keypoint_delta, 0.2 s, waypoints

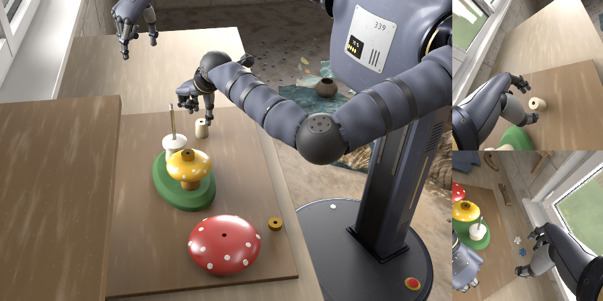R -208 516 1004, 0 100 0, -64 0 -77, 47, tips 15 4 125, 15 90 126, 6 43 74, -10 40 66, -22 39 59. L -74 713 1008, 0 100 1, 57 0 -82, 54, tips 15 -12 124, 23 -81 125, 6 -81 126, -10 -40 66, -21 -39 59. Base. Camera 793, -1 64 77, 100 1 0

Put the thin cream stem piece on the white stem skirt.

R500500500t500499500i500501500m500500500r500500500l500500500 L501524499494500509505500493t500495500i500505500m500505500r500500499l500500499
